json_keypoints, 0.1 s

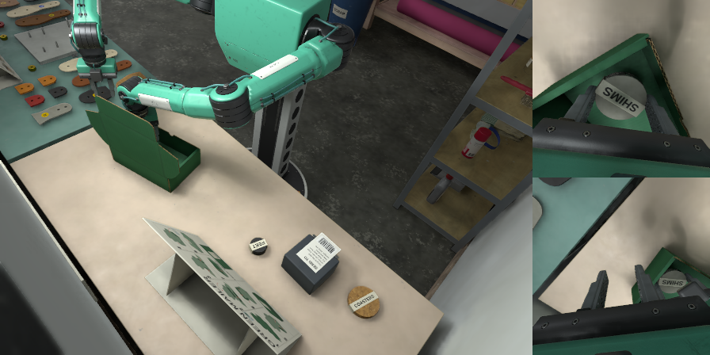R 489 -365 180, -1 -1 -100, -69 72 0, 40. L 487 -203 59, -1 2 -100, -81 59 2, 71. Base. Camera 1066 580 987, -58 -29 -76, -55 83 11
{"right": {"points": [490.2, -363.2, 299.9, 509.9, -386.4, 180.0, 468.7, -343.1, 179.7]}, "left": {"points": [488.9, -205.5, 179.3, 450.5, -176.7, 60.3, 524.5, -230.1, 58.5]}, "base": [0.0, 0.0, 0.000]}

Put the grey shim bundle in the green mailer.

{"right": {"points": [490.0, -363.3, 299.9, 509.9, -386.5, 180.0, 468.6, -343.2, 179.7]}, "left": {"points": [488.5, -204.6, 146.3, 451.8, -177.1, 26.9, 523.5, -228.9, 25.7]}, "base": [0.1, 0.0, 0.000]}
